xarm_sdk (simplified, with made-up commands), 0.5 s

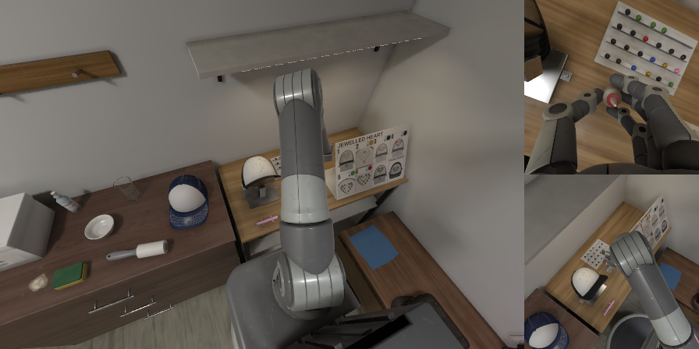R 547 -282 844, 36 8 -93, 32 -95 4, 26, tips 0 -25 175, 30 5 177, 0 24 178, -30 2 176. Camera 9 128 1709, 56 -23 -80, -38 -93 0
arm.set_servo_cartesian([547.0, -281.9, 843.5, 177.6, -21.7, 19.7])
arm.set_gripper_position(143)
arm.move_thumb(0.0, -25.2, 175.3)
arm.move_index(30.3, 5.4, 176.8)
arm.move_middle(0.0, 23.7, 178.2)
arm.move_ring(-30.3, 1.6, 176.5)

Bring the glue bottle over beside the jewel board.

arm.set_servo_cartesian([546.9, -281.4, 835.2, 177.6, -21.6, 19.6])
arm.set_gripper_position(60)
arm.move_thumb(0.0, -22.2, 174.3)
arm.move_index(30.3, 6.0, 176.7)
arm.move_middle(0.0, 18.7, 177.2)
arm.move_ring(-30.3, 2.0, 176.4)
